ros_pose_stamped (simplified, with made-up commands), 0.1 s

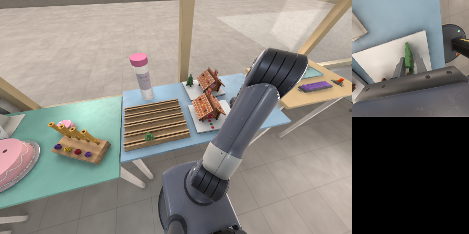R 380 -338 60, 0 0 -100, -100 4 0, 27. Base. Head -14 53. Camera 13 134 668, 58 -14 -80, -24 -97 0
pose: {position: {x: 0.3804, y: -0.3382, z: 0.0604}, orientation: {x: -0.692, y: 0.722, z: -0.002, w: 0.001}}
gripper: {position: 0.0271}
base: {forward: 0.0000, left: 0.0000, turn_left: 0.000}
head: {pan: -0.243, tilt: 0.924}

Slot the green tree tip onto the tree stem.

pose: {position: {x: 0.3800, y: -0.3384, z: 0.0669}, orientation: {x: -0.692, y: 0.722, z: -0.002, w: 0.001}}
gripper: {position: 0.0382}
base: {forward: 0.0000, left: 0.0001, turn_left: 0.000}
